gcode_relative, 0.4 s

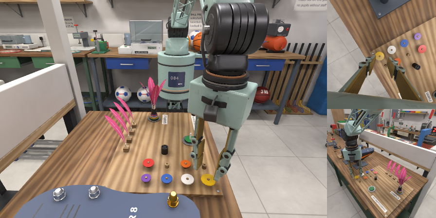R 1033 41 57, -2 0 -100, -60 -80 2, 47. Camera 1383 -77 411, -89 -1 -46, -2 100 0

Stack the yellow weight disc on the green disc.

G91 G1 X9.2 Y1.9 Z-17.2
